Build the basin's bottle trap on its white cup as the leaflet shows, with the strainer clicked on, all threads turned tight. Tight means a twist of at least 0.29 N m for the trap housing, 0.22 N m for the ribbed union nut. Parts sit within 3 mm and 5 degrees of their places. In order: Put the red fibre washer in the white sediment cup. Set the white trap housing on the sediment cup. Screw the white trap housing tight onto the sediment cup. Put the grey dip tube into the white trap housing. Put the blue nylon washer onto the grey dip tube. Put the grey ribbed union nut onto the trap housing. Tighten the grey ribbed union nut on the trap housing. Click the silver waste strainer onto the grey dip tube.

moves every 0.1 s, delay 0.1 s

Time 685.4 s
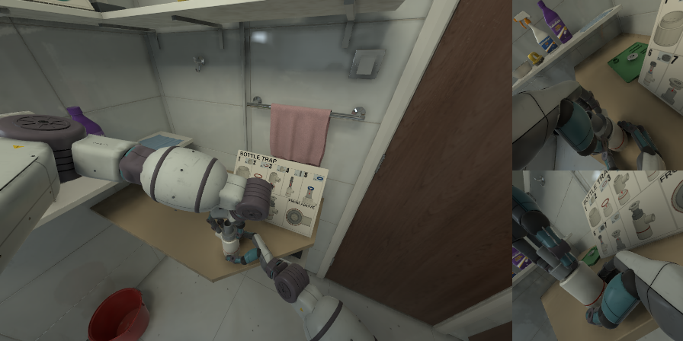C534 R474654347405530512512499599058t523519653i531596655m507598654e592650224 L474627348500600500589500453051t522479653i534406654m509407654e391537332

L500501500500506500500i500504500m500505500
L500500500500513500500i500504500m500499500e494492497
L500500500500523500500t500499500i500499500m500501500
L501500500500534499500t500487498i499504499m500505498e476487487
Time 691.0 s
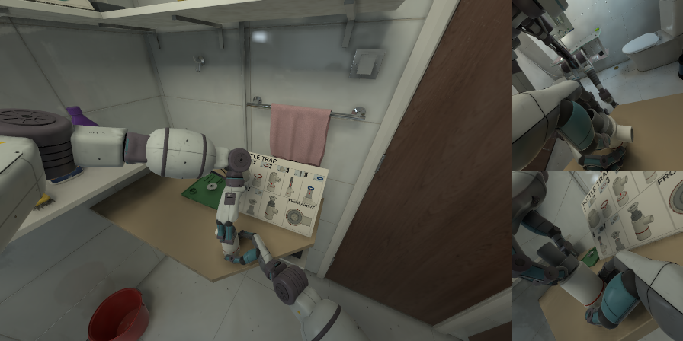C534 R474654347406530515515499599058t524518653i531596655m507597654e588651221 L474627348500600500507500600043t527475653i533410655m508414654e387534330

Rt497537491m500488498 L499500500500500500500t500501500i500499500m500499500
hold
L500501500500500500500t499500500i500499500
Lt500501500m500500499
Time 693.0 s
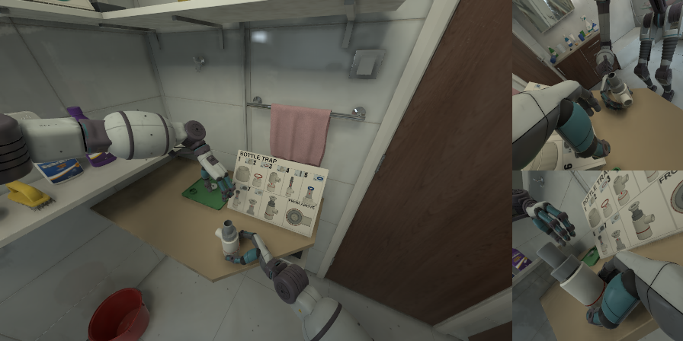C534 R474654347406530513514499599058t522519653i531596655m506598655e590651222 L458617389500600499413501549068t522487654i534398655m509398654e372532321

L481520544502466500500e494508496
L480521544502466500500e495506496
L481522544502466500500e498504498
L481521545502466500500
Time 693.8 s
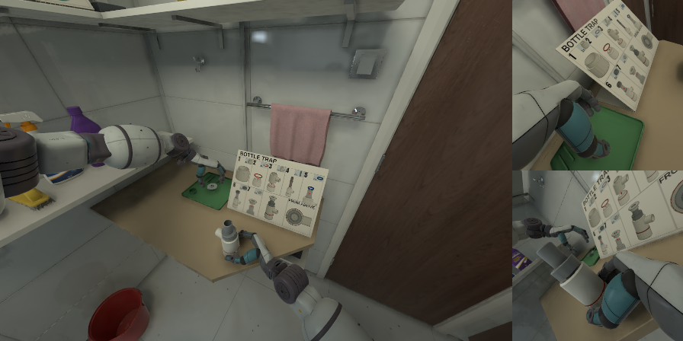C534 R474654347406530513514499599058t522519653i531596655m506598655e590651222 L442633426501600499412500452068t522487654i534398655m509398654e373539322

L485525537502469501500e520501514
L489527527502473501500e517503511
Rt500536491i498477496 L493525516502480501500e513504508
L498518507e507506504
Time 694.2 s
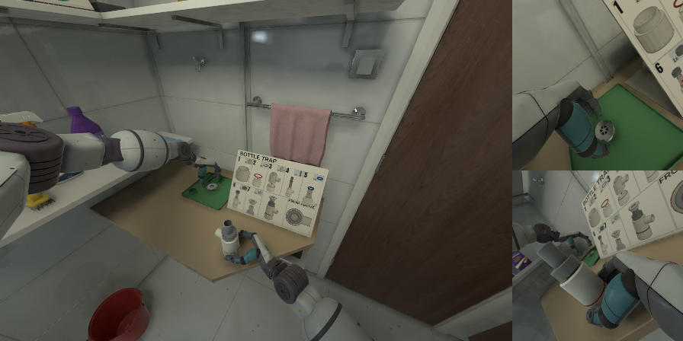C534 R474654347405530513514499599058t522519653i531596655m506598655e590651222 L435643442501600499443500418068t522487654i534398655m509398654e380540327

L500510502e501506500
L501506499501500501500e498506499
L501501501
hold
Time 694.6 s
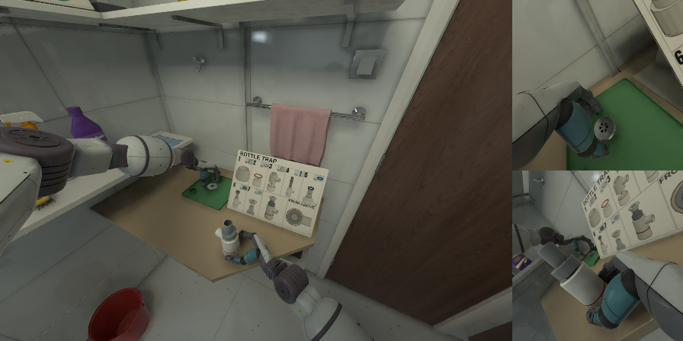C534 R474654347406530513514499599058t522519653i529597655m506598655e590651222 L435648444501600501450501413068t522487654i534398655m509398654e382543327

L500501500
hold
hold
L501500499500492500500e502491502
L501499499500485500500
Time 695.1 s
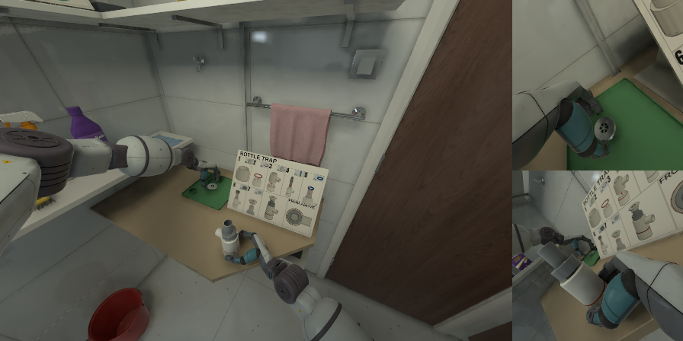C534 R474654347406530513514499599058t522519653i529597655m506598655e590651222 L435649444500600501452501413068t522487654i534398655m509398654e382542327

L502498499500482500500e513472507
L502498498499482500500e512476505
L501499498499482500500e508485503
L502498499500480500500e502496501
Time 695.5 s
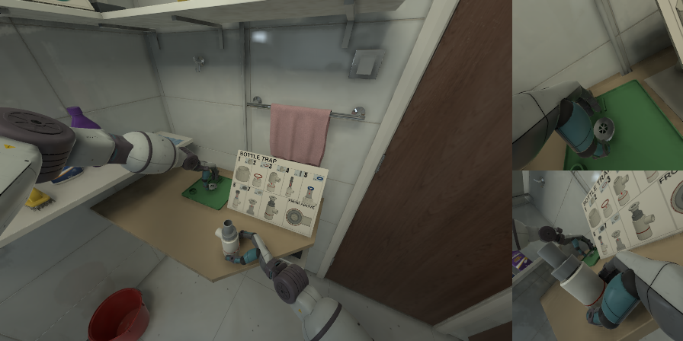C534 R474654347405530513514499599058t522519653i529597655m506598655e590651222 L435648443501600501473501404068t522487654i534398655m509398654e385534329

L503498498500477500500e495509498
L502498499500476501500e495515498
L501498500500478501500e497517499
L502502500500485501500e499515499
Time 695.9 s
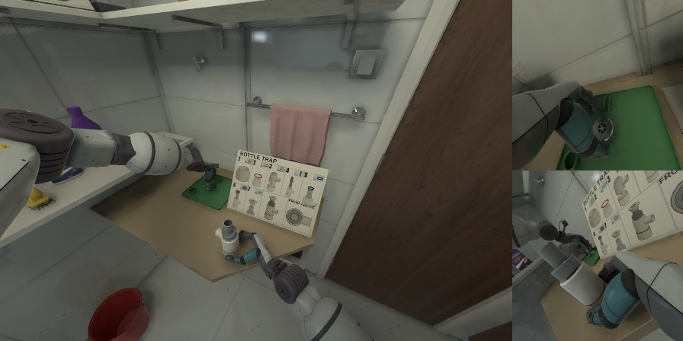C534 R474654347406530513514499599058t522519653i529597655m506598655e590651222 L436646442500600501509501400068t522487654i534398655m509398654e384537329

L501506500500493500500
L500506500e499510500
L500505500
hold
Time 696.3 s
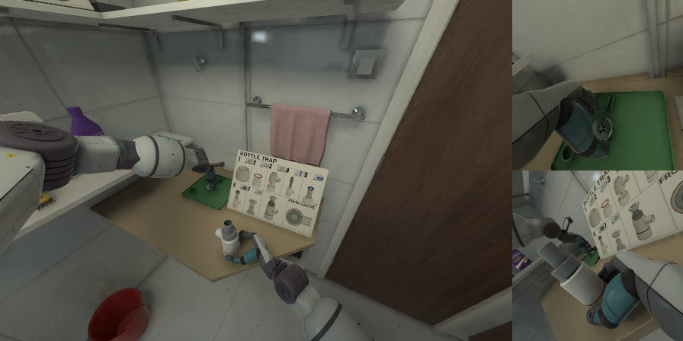C534 R474654347405530513514499599058t522519653i529597655m506598655e590651222 L436648442501600501519501402068t522487654i534398655m509398654e384541329

hold
hold
hold
L498506502500500501500
L497511503
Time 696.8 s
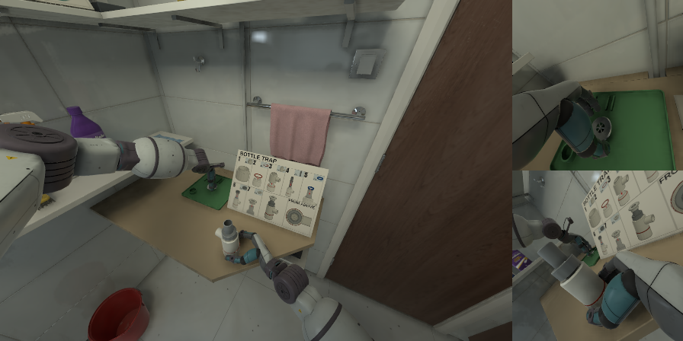C534 R474654347406530513514499599058t522519653i529597655m506598655e590651222 L436648442500600501519501402068t522487654i534398655m509398654e384541329

L498514503
L499512502
L500508500
hold
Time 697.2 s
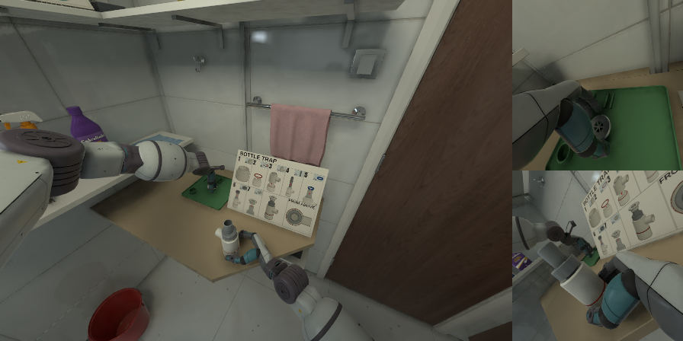C534 R474654347406530513514499599058t522519653i529597655m506598655e590651222 L435653443500600501519501402068t522487654i534398655m509398654e386545329

hold
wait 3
L500499501
hold
L500499500
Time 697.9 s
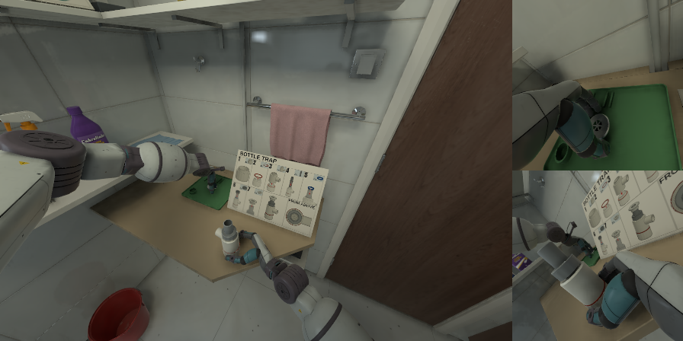C534 R474654347406530513514499599058t522519653i529597655m506598655e590651222 L436654443500600501519501402068t522487654i534398655m509398654e386545329

hold
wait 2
Lt499497500i500503500m500503500
Lt499495500i500505500m500505500
Li500505500m500505500
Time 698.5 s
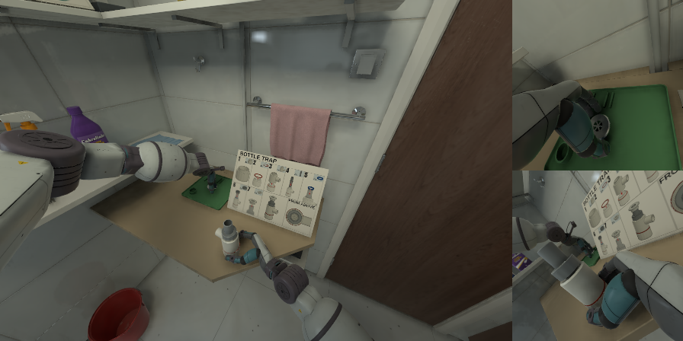C534 R474654347406530513514499599058t522519653i529597655m506598655e590651222 L436654443500600501519501402065t521485654i533399655m509399654e385545329

Lt500496500i500505500m500505500
Lt500496500i500505500m500505500
Lt500496500i500506500m500505500
Lt500496500i500506500m500505500
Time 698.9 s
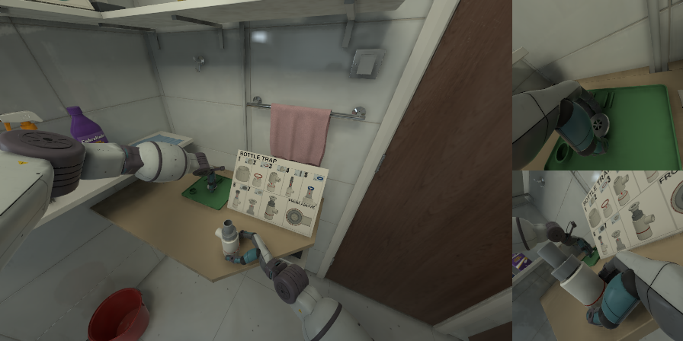C534 R474654347406530513514499599058t522519653i529597655m506598655e590651222 L436654443500600501519501402054t521480654i533406655m509406654e385545329

Lt500500499i500501500m501500500
Lt501496499i500501499m500500499
Lt501492499i500503499m500502499
Lt501490499i499505499m500504499
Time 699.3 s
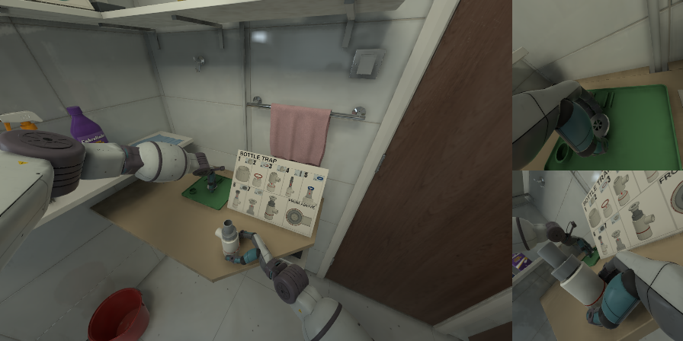C534 R474654347406530513514499599058t522519653i529597655m506598655e590651222 L436654443500600501519501402052t521480653i534407655m509407654e385545329

hold
Lt500491499i499506499m500505499
hold
hold
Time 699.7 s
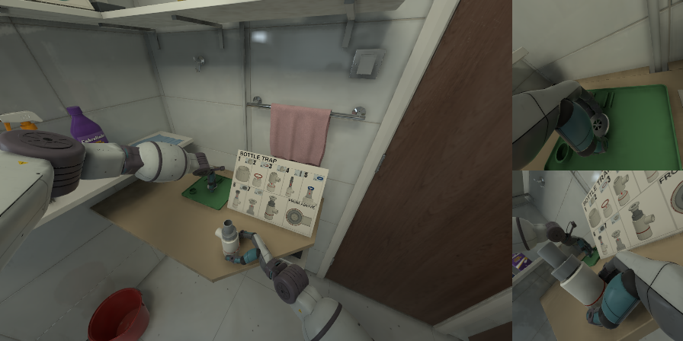C534 R474654347406530513514499599058t522519653i529597655m506598655e590651222 L436654443500600501519501402050t521479653i533408654m509408654e385545329

R500502500 L500494500i500505500
R500503500500499500500 L501487499500502500500
L505477489500509500500e486483493
R500504500500499500500 L509471477500516500500e475476485
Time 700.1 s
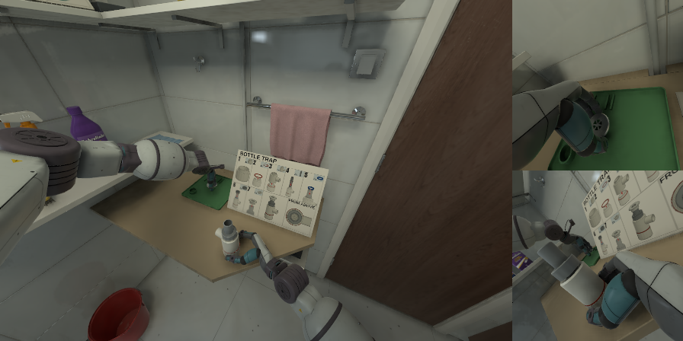C534 R474654347405530513513499599058t522519653i529596655m506598655e591650223 L436650442499600501516501401050t521479653i534408655m509408654e384543329

R500504500 L514470465500521499500e468476479
R500504500500499500500 L517476456499524499500e467481477
L520481452499525499500e466492475
L521482451499525499500e467498474
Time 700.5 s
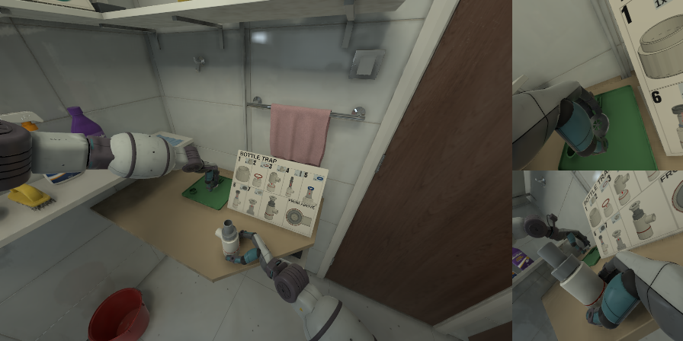C534 R474654347405529512512498599058t522519653i529597655m506598655e592649224 L442638427499600502484502401050t521479653i534408655m509408654e372534321

L520482451499525499500e472495476
L520482451499525499500e478488479
L521481451499525499500e482487481
L521481451499525499500t502490499e484487482
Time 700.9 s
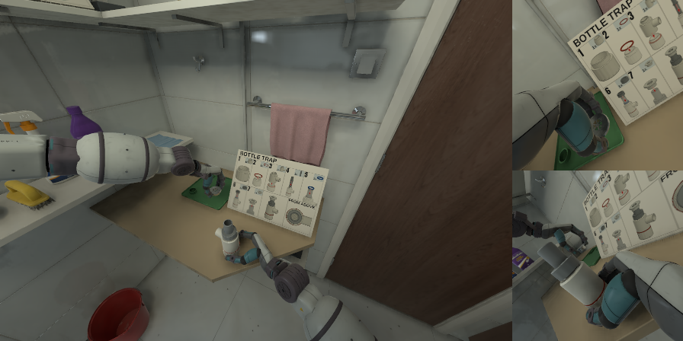C534 R474653347405529512512498599058t522519653i529597655m506598655e592650224 L451630406500600503450503414050t521479653i534408655m509408654e360531311

L520482451498525499500
L520481452498525499500
L520480452499524500500
L520479453499524500500e490496488
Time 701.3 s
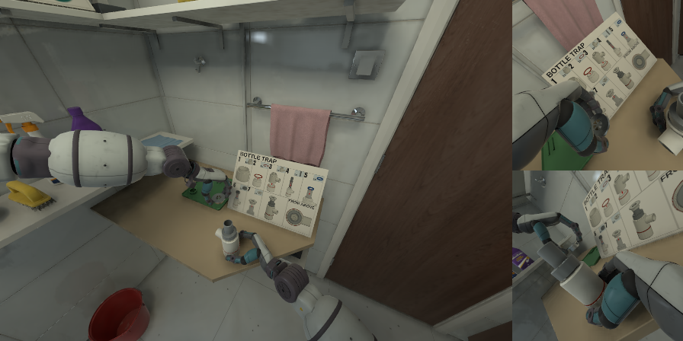C534 R474654348405529512512498599058t522519653i529597655m506598655e592649225 L459622385501600503422502437050t522479653i534408655m509408654e353528304

L520479452498525499500e493497491
L520479453498525499500e493499492
L520479453498525500500e497501496
L519479454499524500500e499501498
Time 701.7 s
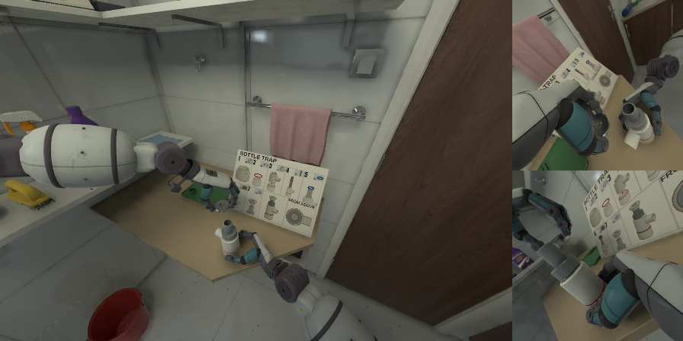C534 R474653347405529512512498599058t522519653i529597655m506598655e592649224 L468611362501600503404502473050t522479653i534408655m509408654e349526298

L517486460499522499500e500501500
L514496467498518500500e504502505
R500504501 L508503482498510500500
L503506494
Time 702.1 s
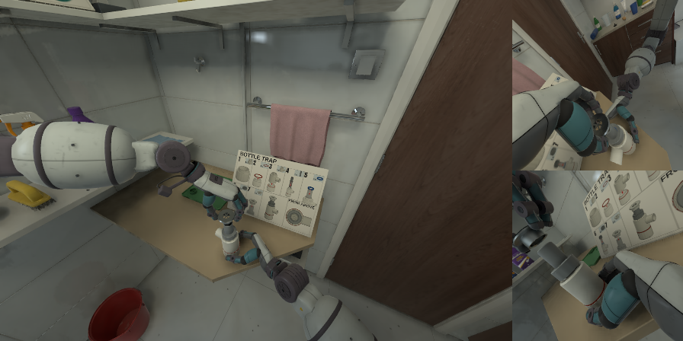C534 R474654348405529512512498599058t522519653i529597655m506598655e592649225 L473608349501600502400501498050t522479653i534408655m509408654e349527299

L500505500
hold
L500501501
hold
hold
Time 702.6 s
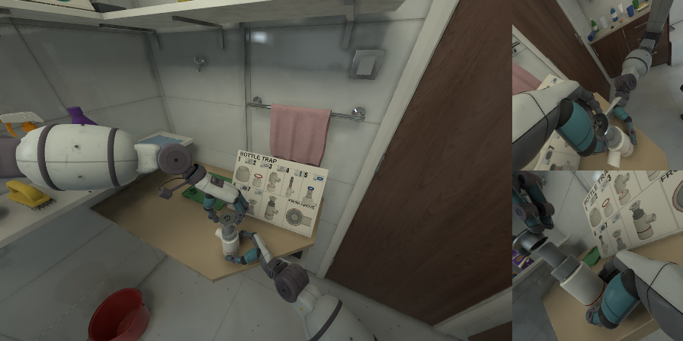C534 R474654348405529512512498599058t522519653i529597655m506598655e592649225 L474609348502600501400502498050t522479653i534408655m509408654e349528299

hold
L499502502
L499503504499500500500
L500503503
L500502502
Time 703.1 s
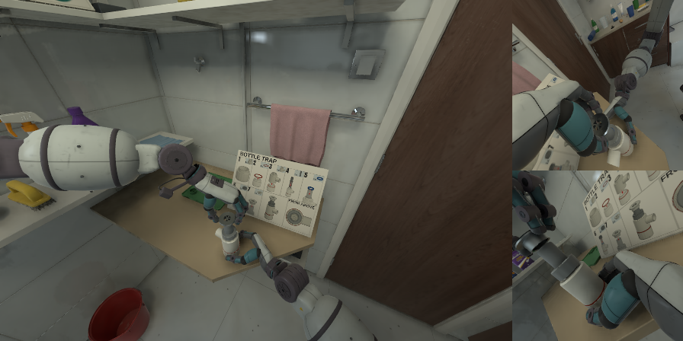C534 R474654348405529512512498599058t522519653i529597655m506598655e592649225 L473610349502600500400502498050t522479653i534408655m509408654e350528300

Rt498536491i500477495m500487497
hold
hold
Lt500490499i499505499m500503500
L500501501
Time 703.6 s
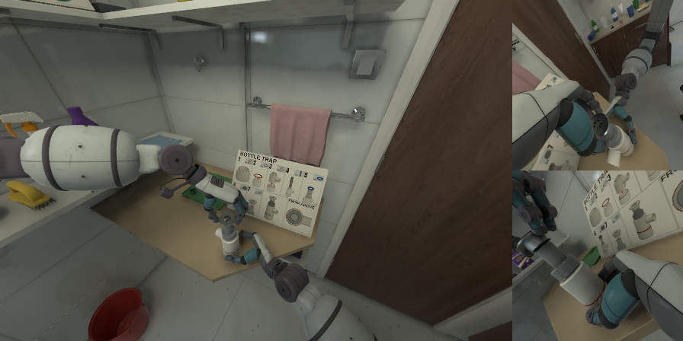C534 R474654348405529512512499599058t522519653i530596655m506598654e592649225 L473610349502600500400502498050t522479653i534408655m509408654e350528300

L500502501499500500500
L499503502498500499500
L499505502498500499500
L499506501
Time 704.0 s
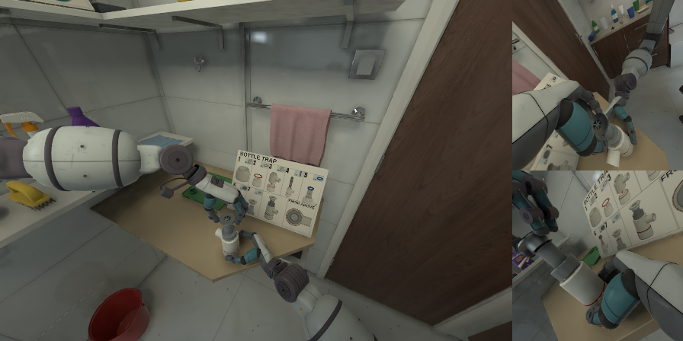C534 R474654348405529512512499599058t522519653i530596655m506598654e592649225 L473611349503600499400503498050t521479653i534408655m509408655e350529300

L500506500
L500506500
L500507500
L500507501
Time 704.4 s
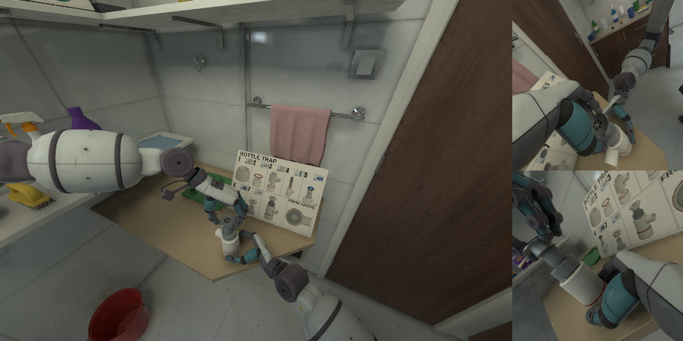C534 R474654348405529512512499599058t522519653i530596655m506598654e592649225 L473614349503600498400503498050t521479653i534408655m509408655e350530301

L500506501
L500505500
L500503500
R500500501 L500500501
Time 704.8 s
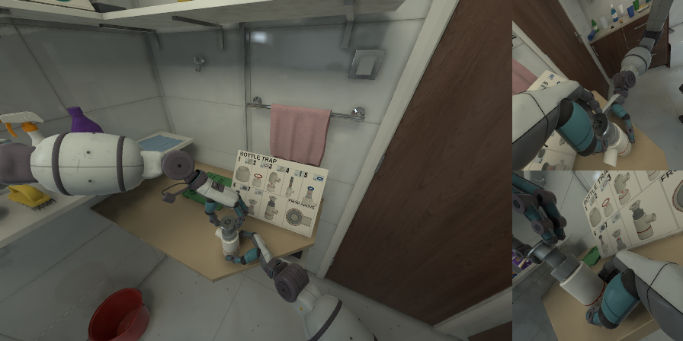C534 R474654348405529512512499599058t522519653i530596655m506598654e592649225 L473616349503600498400503498049t521478653i534408655m509408654e350531301

L500499501i499507499m500505499
hold
R500501500
hold
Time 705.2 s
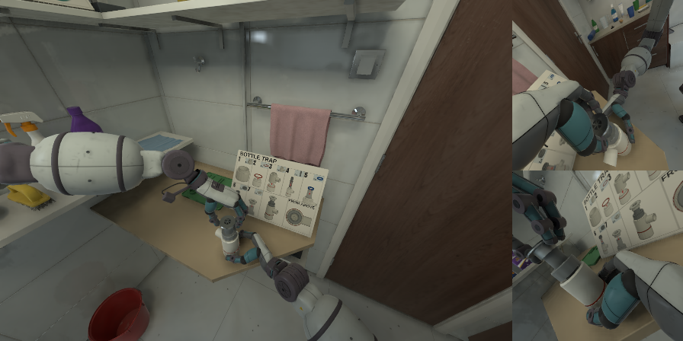C534 R474654347405530511512499599058t521519653i530596655m506598654e592649225 L473615349503600498400503498049t521478653i534409655m509409654e350531301

hold
Lt500495500i500503500m500502500
L500500500500499500500t500499500i500501500m500501500
Lt500501500i500499500m500499500
L500500500500499500500
L499496500501499501500i500499500m500499500
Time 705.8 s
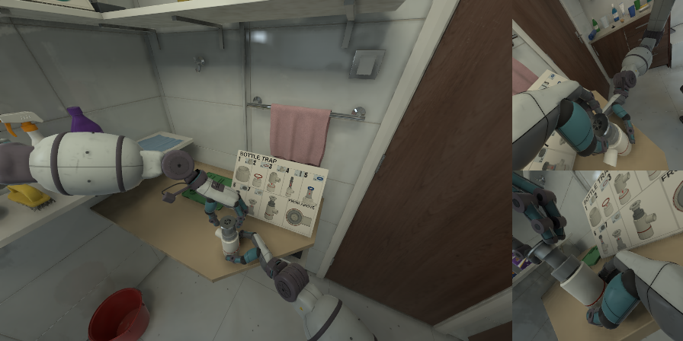C534 R474654347405530511512499599058t521519653i530596655m506598654e592649225 L473615349503600498400503497052t521480653i534407655m509408655e350531301

L499490499502500503500t500501500i500499500m500499500
L500487499t500503500i500496500m500496500
L500487500
L500493500i500497500m500497500
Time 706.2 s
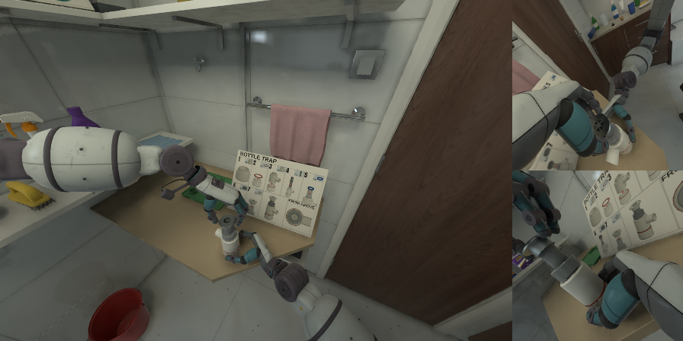C534 R474654348405529511512499599058t521519653i530596655m506598654e592649225 L473610349500600500400500497058t521482653i534404655m509404655e350528300

Lt500499500
L500500501
hold
hold
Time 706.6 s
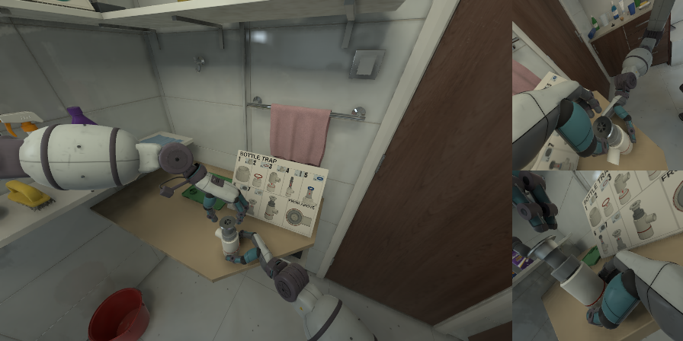C534 R474654347405529511512499599058t521519653i530596655m506598654e592649225 L473610349500600500400500497058t521482653i534403655m509403655e350528300

L500500500
Lt500496500i500504500m500504500
Lt500493500i500508500m500508500
Lt500490500i500510500m500510500
Lt500489500i500511500m500511500
Lt500491500i500506500m500506500
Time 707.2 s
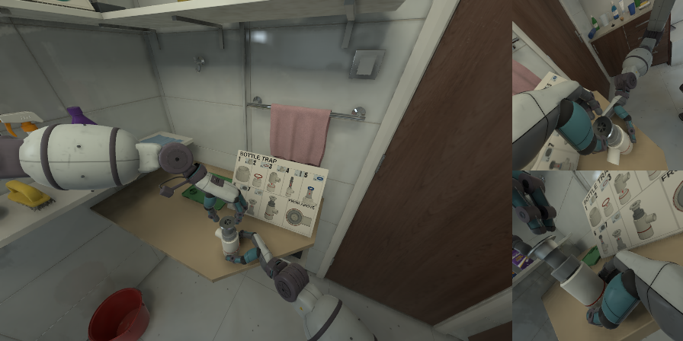C534 R474654347405530511512499599058t521519653i530596655m506598654e592649225 L473610349500600500400500497041t521473653i534412655m509412655e350528300

Lt500497500i499505500m500504500
Lt500501500i499502500
Lt500495499i499504499m500504499
L500502500t500499500i500501500m500501500
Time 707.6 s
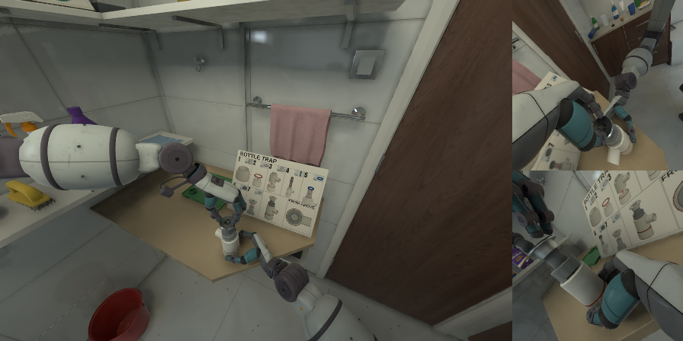C534 R474654347405530511512499599058t521519653i530596655m506598654e592649225 L473610349500600500400500497030t521468653i533418655m509418655e350528300

L500504500t500498500
L500506500i501499500m500499500
L500506500
L499507500i500499500m500499500
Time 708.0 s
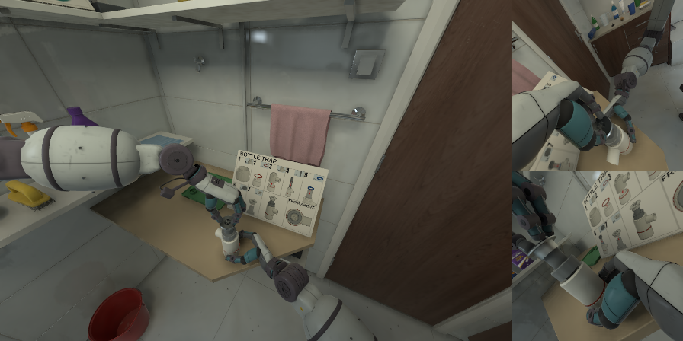C534 R474654348405530511512499599058t521519653i530596655m506598654e592649225 L473611349500600500400500497026t521466653i534419654m509419654e350529300

L499509500
L499511500
L499513500e501500502
R500501501500500500500 L500501501500500500500i500498501m500498501
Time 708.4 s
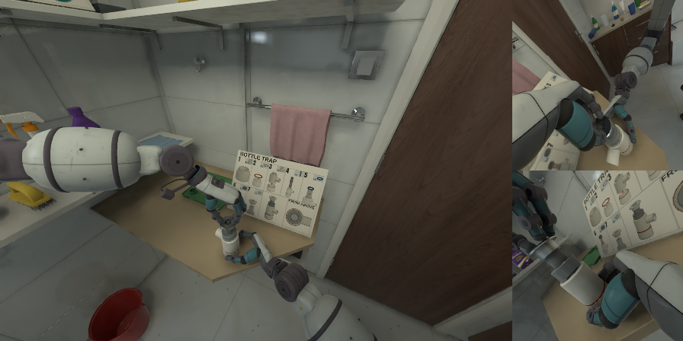C534 R474654348405530511512499599058t521519653i530597655m506598654e592649225 L473611349501600500400501497027t521467653i533419654m509419654e350529300

hold
hold
L499502500
hold
